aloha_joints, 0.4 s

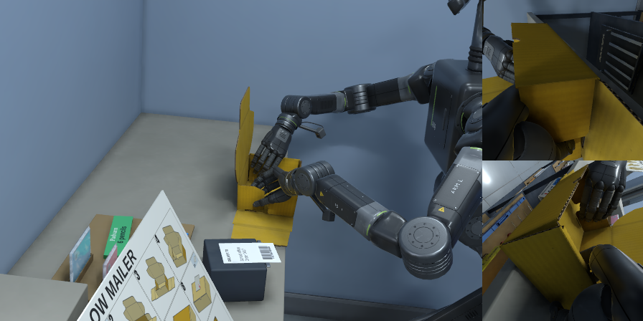R joints 56 46 -62 102 77 -48 -51, 511 -119 841, 43 5 -90, 3 100 7, 27, tips 16 34 121, 21 77 125, 4 76 125, -12 75 121, -27 74 109. L joints 41 44 -51 109 63 -38 -72, 518 96 850, 77 -13 -63, 18 98 1, 0, tips 16 -39 124, 21 -53 125, 5 -51 125, -12 -49 121, -27 -49 109. Torso joints 263. Base. Camera 514 1469 1502, 4 -93 -37, -99 -7 8
[0.719, 0.775, -0.891, 1.900, 1.093, -0.670, -1.256, 0.00, 0.016, -0.039, 0.124, 0.021, -0.053, 0.125, 0.005, -0.051, 0.125, -0.012, -0.049, 0.121, -0.027, -0.049, 0.109, 0.979, 0.811, -1.080, 1.783, 1.348, -0.837, -0.899, 0.28, 0.016, 0.034, 0.121, 0.021, 0.077, 0.125, 0.004, 0.076, 0.125, -0.012, 0.075, 0.121, -0.027, 0.074, 0.109, 0.263, 0.000, 0.000, 0.000]

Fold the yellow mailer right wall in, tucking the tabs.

[0.715, 0.779, -0.894, 1.894, 1.113, -0.656, -1.279, 0.00, 0.017, -0.054, 0.119, 0.020, -0.045, 0.121, 0.005, -0.047, 0.123, -0.012, -0.046, 0.120, -0.027, -0.049, 0.109, 0.980, 0.812, -1.082, 1.777, 1.349, -0.842, -0.901, 0.08, 0.017, 0.044, 0.119, 0.021, 0.061, 0.123, 0.004, 0.069, 0.124, -0.012, 0.073, 0.121, -0.027, 0.070, 0.109, 0.263, 0.000, 0.000, 0.000]
